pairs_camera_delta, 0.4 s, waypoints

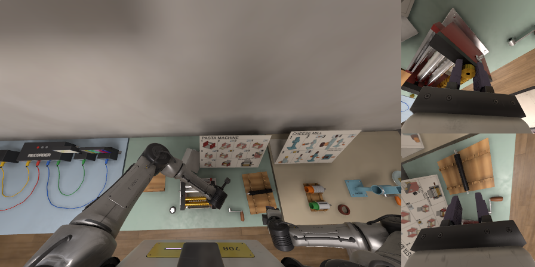R 351 399 673, 28 8 96, 2 100 -9, 30. L 75 351 764, 1 36 93, 60 74 -29, 25. Base. Head 0 69. Camera 1876, 0 -36 -93

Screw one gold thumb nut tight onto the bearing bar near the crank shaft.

R: position x=+0 y=+0 z=+0 | L: position x=+0 y=-1 z=-1 rotation rx=-0.1 ry=-0.2 rz=-0.7 grip=+15 | base forward=+0 left=+0 turn_left=+0.0 | head pan=+0.2 tilt=+0.0
